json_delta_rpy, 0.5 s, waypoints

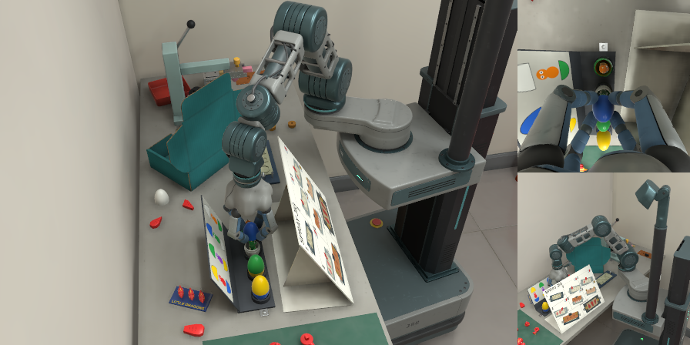R 505 184 93, 0 0 -100, -57 82 0, 32, tips 0 -26 156, 24 0 157, 0 25 157, -26 0 157. Base. Camera 727 990 1026, -22 -71 -67, -94 33 -4

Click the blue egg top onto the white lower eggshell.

{"arm": {"position": {"x": 0.0, "y": -0.6, "z": -38.1}, "rotation": {"roll": 0.1, "pitch": -0.1, "yaw": 0.0}, "grip": 0.11, "thumb": {"thumb_x": 0.0, "thumb_y": 9.0, "thumb_z": -3.0}, "index": {"index_x": -17.0, "index_y": 0.0, "index_z": -8.0}, "middle": {"middle_x": -1.0, "middle_y": -18.1, "middle_z": -8.0}, "ring": {"ring_x": 19.0, "ring_y": 0.0, "ring_z": -9.0}}}
